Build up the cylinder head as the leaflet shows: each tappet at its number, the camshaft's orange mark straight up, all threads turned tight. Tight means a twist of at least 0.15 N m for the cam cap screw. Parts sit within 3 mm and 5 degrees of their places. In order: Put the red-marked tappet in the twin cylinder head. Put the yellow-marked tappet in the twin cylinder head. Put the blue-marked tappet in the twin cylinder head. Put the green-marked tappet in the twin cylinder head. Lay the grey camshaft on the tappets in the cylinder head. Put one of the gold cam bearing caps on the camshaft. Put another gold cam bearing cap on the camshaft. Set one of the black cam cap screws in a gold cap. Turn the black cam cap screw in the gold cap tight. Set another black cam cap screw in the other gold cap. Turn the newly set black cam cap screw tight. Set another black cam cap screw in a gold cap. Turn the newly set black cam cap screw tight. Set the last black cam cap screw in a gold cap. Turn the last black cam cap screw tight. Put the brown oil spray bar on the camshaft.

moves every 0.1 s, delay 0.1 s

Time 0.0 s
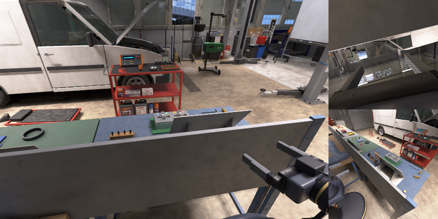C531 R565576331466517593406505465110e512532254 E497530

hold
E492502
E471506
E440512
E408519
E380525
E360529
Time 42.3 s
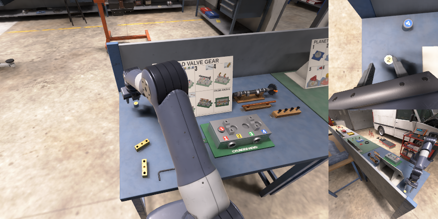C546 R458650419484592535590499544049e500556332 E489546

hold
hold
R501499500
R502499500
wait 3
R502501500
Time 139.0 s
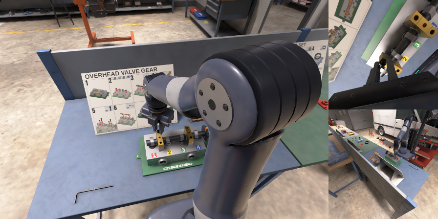C546 R495631351501600500593499463019e523526287 E489546

R501500500500440500500
R500500500500440500500
R501500500500440500500
R501499499500441500500
R501499499500441500500
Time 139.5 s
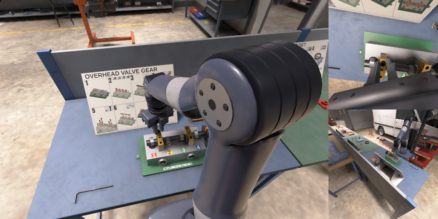C546 R496631351501600500566500575019e523526287 E489546

R500500500500439500500
R500500500500440500500
R501500500500439500500
R501499500500441500500
R501499500500439500500
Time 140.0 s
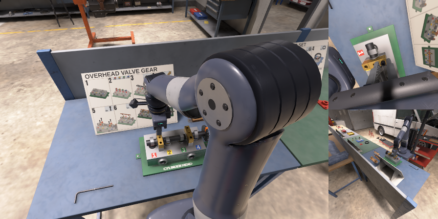C546 R496631351501600499471501596019e523526288 E489546

R500500499500440500500
R501500499501441500500
R501500500501440501500
R501499500500444500500
R501499500500464500500
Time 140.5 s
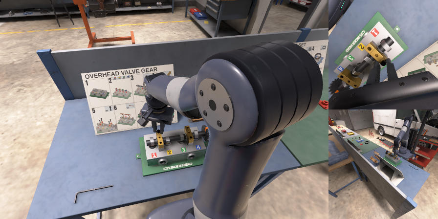C546 R496631351501600500401501516019e523526287 E489546

R500500500500488500500
hold
hold
R501499499500525500481
R501499499500550500500
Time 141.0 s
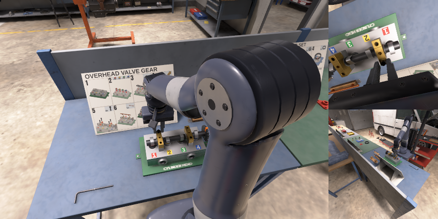C546 R495631351501600500401501484019e523526288 E489546

R501500500500560500500
R501500500500561500500
R501500500500560500500
R501500500500561500500
R501500500500560500500
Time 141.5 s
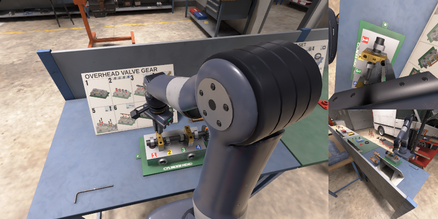C546 R495631351501600500444501583012e523526287 E489546

R501500500500561500500
R501500500500561500500
R501500500500559500500
R501500500500559500500
R501500500500560500500
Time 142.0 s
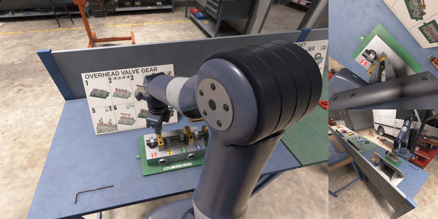C546 R495631351501600500551500586012e523526287 E489546

R501500500500560500500
R501500500500561500500
R501500500500560500500
R501500500500561500500
R501500500500561500500
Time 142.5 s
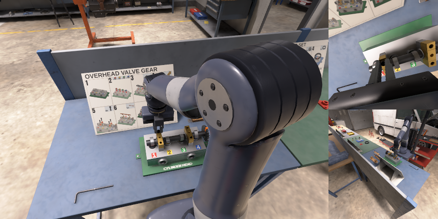C546 R495631351501600500600499491012e523526288 E489546

R501500500500560500500
R501500500500560500500
R501500500500560500500
R501500500500561500500
R501500500500560500500
